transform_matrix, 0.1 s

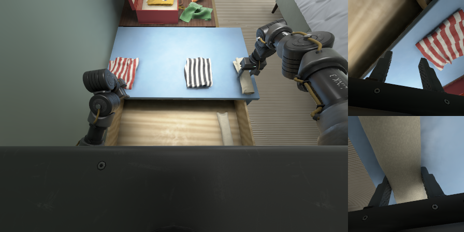R 662 -410 827, 7 0 -100, 0 100 0, 51. L 496 240 912, 41 -4 -91, 79 51 34, 50. Base. Head 0 66. Camera 110 0 1488, 41 0 -91, 0 -100 0
right matrix: -0.998 -0.004 0.070 0.662 -0.004 1.000 0.002 -0.410 -0.070 0.002 -0.998 0.827; gripper: 0.051
left matrix: -0.447 0.794 0.412 0.496 0.862 0.505 -0.037 0.240 -0.238 0.339 -0.910 0.912; gripper: 0.050
base: 0.000 0.000 0.000
head: -0.002 1.153

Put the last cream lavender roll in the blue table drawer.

right matrix: -0.997 -0.006 0.072 0.649 -0.006 1.000 0.003 -0.405 -0.072 0.003 -0.997 0.830; gripper: 0.049
left matrix: -0.447 0.794 0.412 0.495 0.862 0.505 -0.038 0.240 -0.238 0.339 -0.910 0.912
